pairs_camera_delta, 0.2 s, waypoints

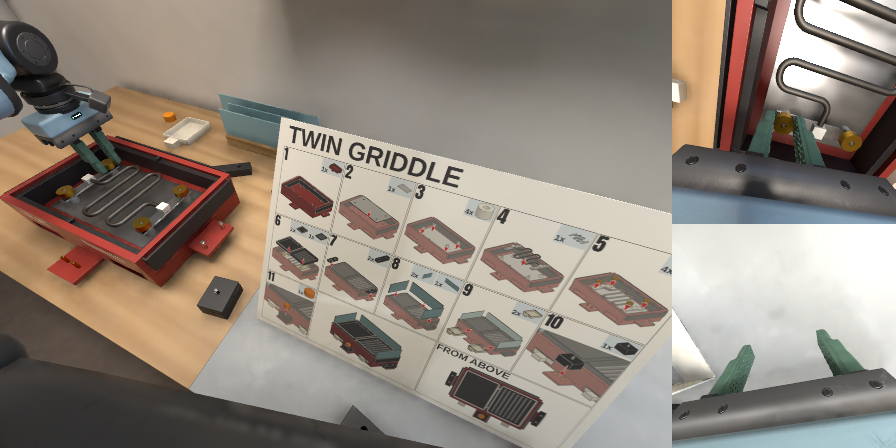R 483 202 240, 0 64 77, 91 32 -27, 80. L -479 -129 565, 1 63 77, -33 73 -60, 25. Base. Head 10 50. Camera 427, 0 -64 -77

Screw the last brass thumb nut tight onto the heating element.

R: position x=+0 y=+0 z=+0 | L: position x=+0 y=-2 z=-1 rotation rx=+0.5 ry=+17.4 rz=+20.9 grip=-6 | base forward=+0 left=+0 turn_left=+0.0
